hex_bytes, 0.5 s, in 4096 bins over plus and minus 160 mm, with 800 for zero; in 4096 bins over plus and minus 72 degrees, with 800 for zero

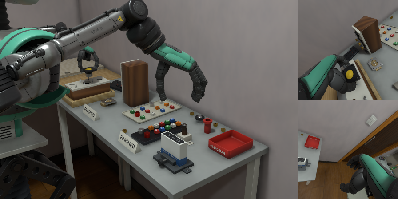R 62 302 746, 1 100 0, 100 -1 7, 60, tips 15 9 124, 21 84 125, 4 84 125, -12 85 122, -27 87 109. L -307 478 1554, -1 100 -2, -81 -2 -58, 53, tips 15 -13 124, 24 -81 125, 6 -81 125, -10 -42 56, -22 -42 51. Base. Camera 645, -1 39 92, 100 3 0

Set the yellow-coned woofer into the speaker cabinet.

8008008008008008005EC8008008008008008008008008008008008008008008006A57FB956800800800997800800800800800800800800800800800800800800800800800800
